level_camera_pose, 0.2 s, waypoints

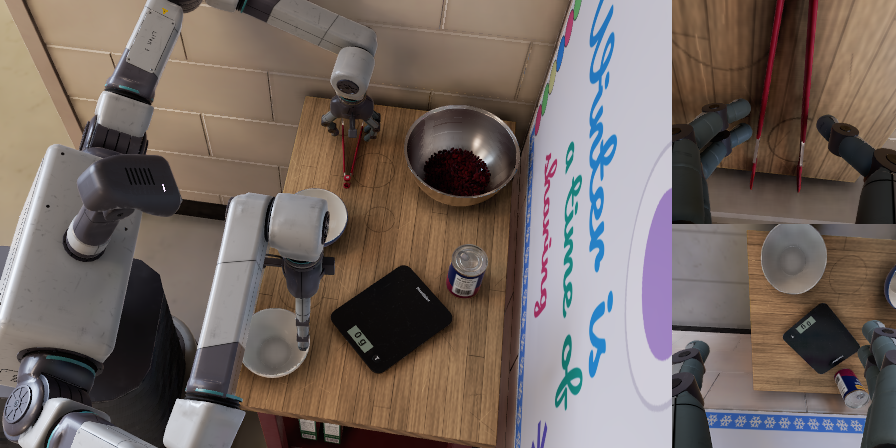R -54 1169 562, 0 100 0, 5 0 100, 126, tips 0 -75 146, 12 74 147, -12 74 147. L 27 1442 1110, 1 99 14, -100 0 4, 56, tips 0 37 145, 12 -36 147, -12 -36 146. Camera 1474, 0 86 52, 100 1 0
R486792390500600500505500600126t500500500i500500500m500500500 L507860527501599514400500504056t500500500i500500500m500500500

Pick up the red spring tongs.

R487792390500600500505500600126 L507863527500599514400500504057m500499500
